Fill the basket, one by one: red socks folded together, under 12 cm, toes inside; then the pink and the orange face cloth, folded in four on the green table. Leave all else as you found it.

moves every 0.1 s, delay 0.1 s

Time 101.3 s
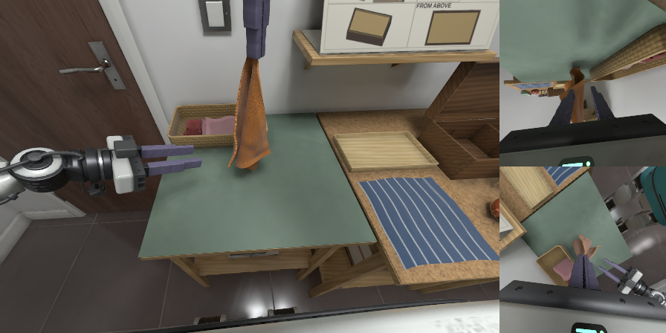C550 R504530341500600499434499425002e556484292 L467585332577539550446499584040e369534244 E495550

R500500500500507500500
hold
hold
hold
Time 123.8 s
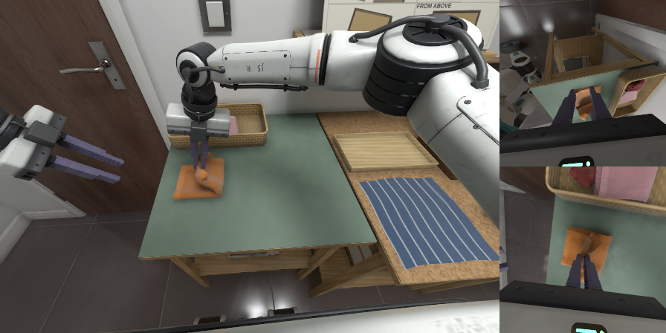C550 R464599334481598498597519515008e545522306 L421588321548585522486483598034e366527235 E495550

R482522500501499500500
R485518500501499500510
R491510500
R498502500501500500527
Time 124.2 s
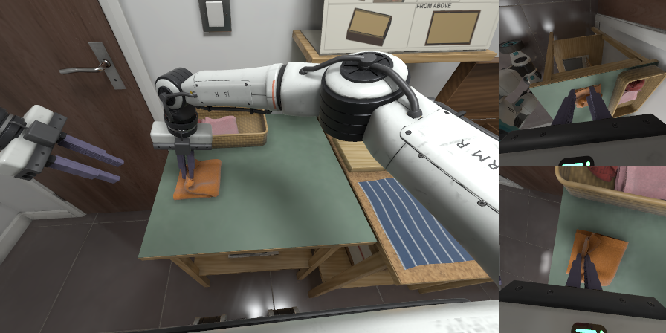C550 R455609333483598499597517517008e534529303 L421588321548585522486483598034e366527235 E495550

hold
R501496501500500500500
R503486500
R507475500
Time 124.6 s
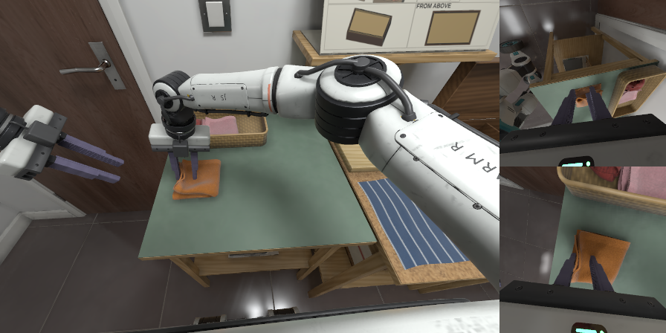C550 R454609333483598499597517517035e533529303 L421588321548585522486483598034e366527235 E495550

R519469501502500501500
R533468502503500502500
R543474503503500502500e552473506 L501500501501502501500
R549483502504500502500 L503501502504505502503
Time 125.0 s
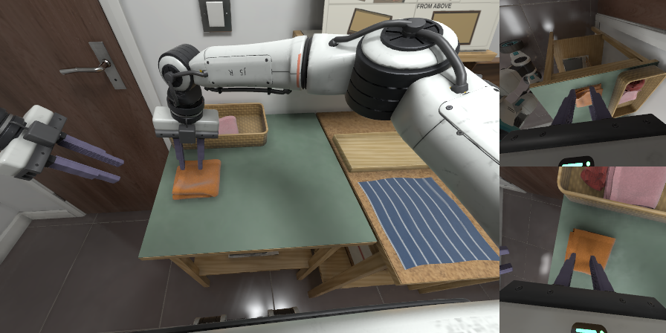C550 R463596334481598502597518518035e545520306 L421588321548585522486483598034e366527235 E495550

R551489500503501502500 L505504503509511505500
R551492498501501502500 L508505505514518509507
R548495496500500501500 L510506507518522511500
R545497496 L511507508519524512510e501497503
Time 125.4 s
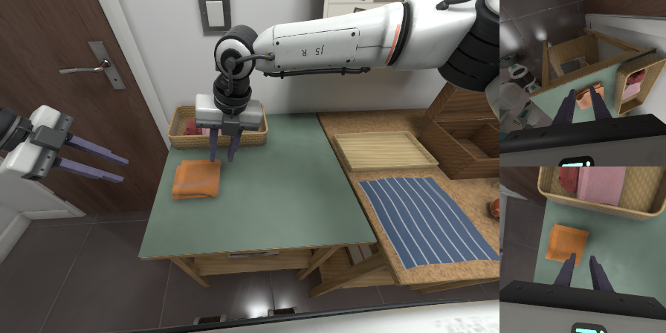C550 R485590334477597507596521518035e570512306 L423589322545586525504470595034e366527235 E495550

R544497496499499500500 L511507507519524513500
R544497496 L512506508518524514503
R545497496499500501500e540500483 L512507507517524515500
R544497496e539501481 L511507508517524516503
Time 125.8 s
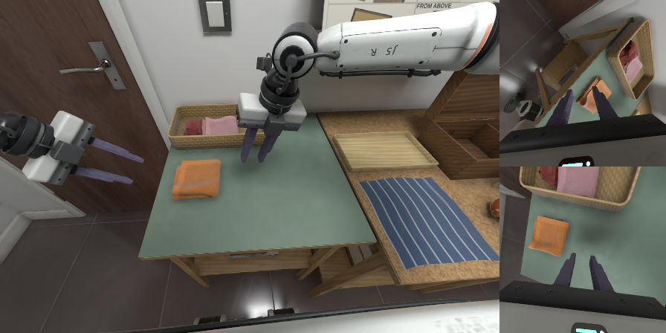C550 R505589332476597507596522519035e590512301 L428593326539586534545450574047e367527237 E495550

R544497496e538503479 L511507507517524516500
R544497496500500500500e536504477 L511506507516524516503
R544497496500500501500e534505475 L511506508516524517500
R543497496 L511506508515523518500
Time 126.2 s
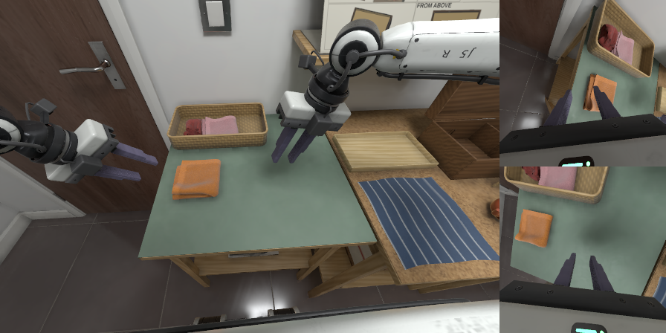C550 R522587331475597507595524518035e608513291 L432595329532585542576450542053e368526240 E495550

R537498497499500500500 L510506506513520516500
R529498497499500500500 L507505505510516512500
R516499498 L503503503505509507500
L501500501501502502503
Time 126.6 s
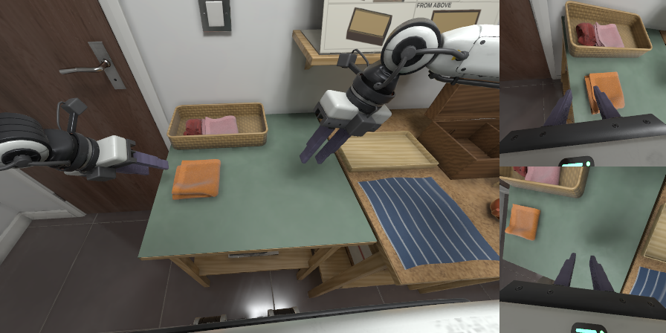C550 R541586329473596506595525518035e620516281 L437598332526582551595469501053e369526245 E495550

L500500500
L500500500
hold
hold
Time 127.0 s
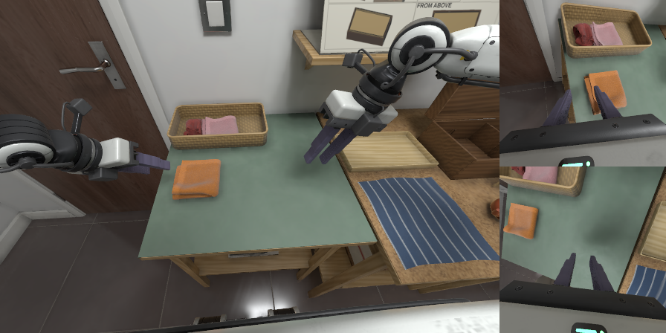C550 R542586329473596506595525518035e620517280 L438598332526582551596471499056e369526245 E495550

hold
L514508503503499506507
L527516506506497512511
R501500501 L529521506507497512500e525503547
L523523505506497509500e524507540
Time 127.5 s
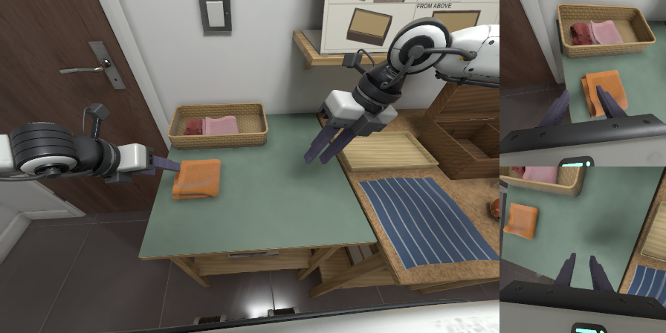C550 R542586329474596506595525518035e620517281 L443602334517582555598480500067e373526254 E495550

L513525503503498505500
L505523501501500501489
L502514500500501499500
L504505499500501497478
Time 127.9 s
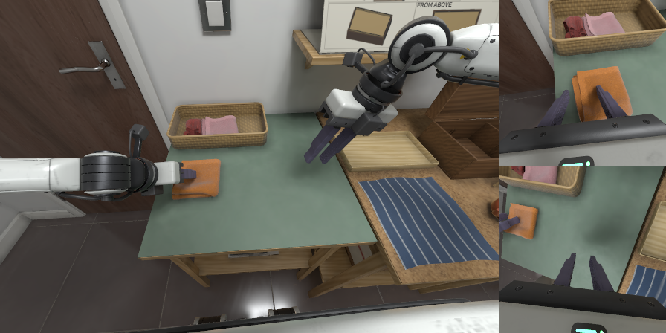C550 R542585329473596506595525518035e620516280 L450612335508580559599488502067e380530266 E495550

L505504499500501497500
L504504500499501497479
L504504500499501497500
L503505499499501497490
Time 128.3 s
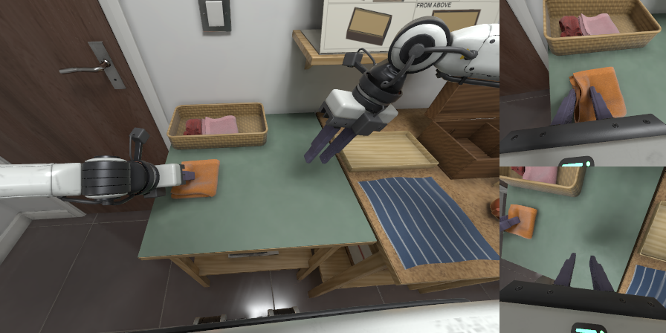C550 R542585329473596506595525518035e620517281 L452612336513579560599484500036e380532266 E495550

L504505499499501497490
L504505499499501497490
L505505499499501497490
L506506499499501497490
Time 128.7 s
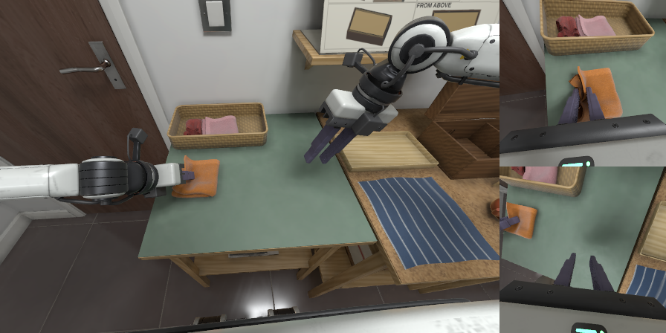C550 R542585329473596506595525518035e620517281 L454612336519577560597478498019e379532264 E495550

L506506499499502497491
L505506499499502497492
L504506499499501498492
L502506499498500499492
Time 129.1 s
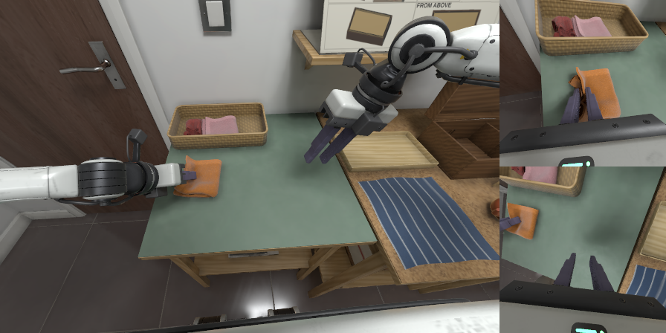C550 R542585329473596506595525518035e620517281 L456612336523576561596474496015e378533264 E495550

hold
L500506498499500500493
L500506498499500500493
L500506499498500499493
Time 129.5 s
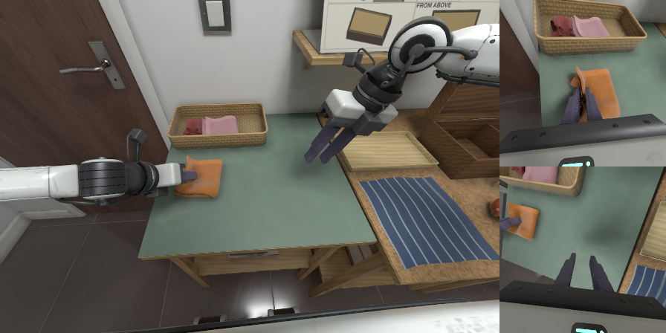C550 R542585329473596506595525518035e620517281 L457612336524576561596473496013e378533264 E495550

hold
hold
L506489499
L513472499
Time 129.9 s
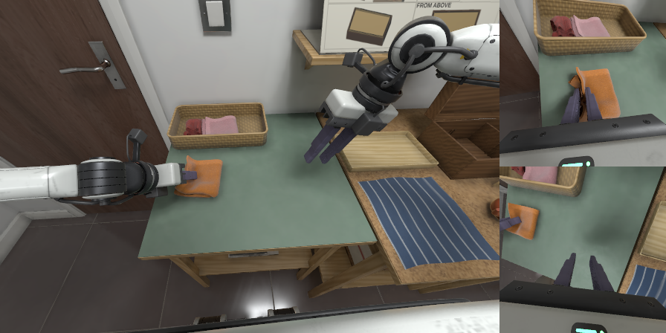C550 R542585329473596506595525518035e620517281 L457612336524576560596473496013e378533264 E495550

L518463501e510478511
L520465500500500500500
L512479500
R499501500
